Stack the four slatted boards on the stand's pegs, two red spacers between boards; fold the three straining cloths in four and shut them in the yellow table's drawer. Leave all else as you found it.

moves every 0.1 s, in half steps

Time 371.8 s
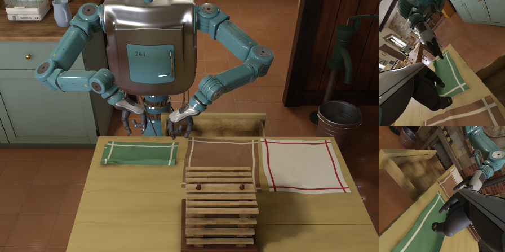C538 R449726527500597474600501501016t515525624i515569625m506543574e365694570 L487725520499600492598502517017t515476624i515431625m506457574e561680576

R504508500 L411494470509520499500
R505508498 L412494472509518499500
R507508499 L416496474507514499500
R506510500 L422498474503510497500
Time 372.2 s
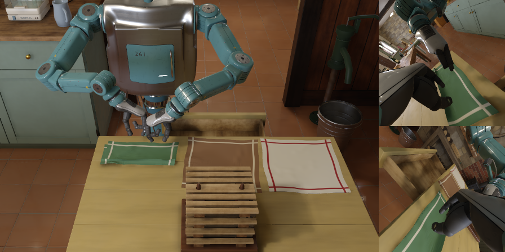C538 R450727526500597474600501501016t515525624i515569625m506543574e366694570 L468724514499600499600501504017t515476624i515431625m506457574e540680565

R506516500 L430508475501506498500
R509524499 L440530477e431498484
R510528498 L454546481e443504492
R508524497 L469544485e456512497
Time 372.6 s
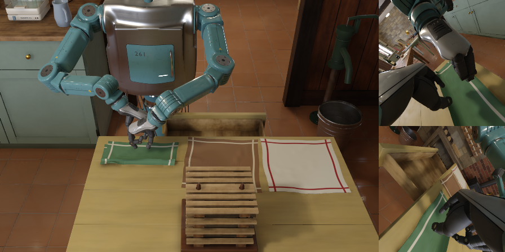C538 R452732526500597475600501501016t515525624i515569625m506543574e368696571 L455730509500600500600500501017t515476624i515431625m506457574e524680561

R505518498 L482532491e472512499
L493516497
L498504499
hold
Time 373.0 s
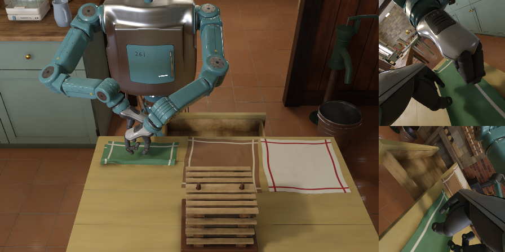C538 R453734526500597474600501501016t515525624i515569625m506543574e368698571 L453734508500600500600500501017t515476624i515431625m506457574e520681561

hold
R500502500 L500504500
R500506500 L501508498
R500510500 L501510498
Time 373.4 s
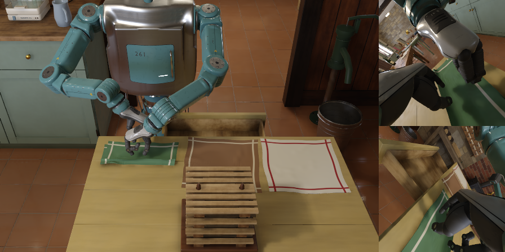C538 R453735526500597474600501501016t515525624i515569625m506543574e368698571 L453735508500600500600500501017t515476624i515431625m506457574e520682561

R500512500 L501512498
R500514500 L501514498
R501514498 L502514496
R501510498 L502510496
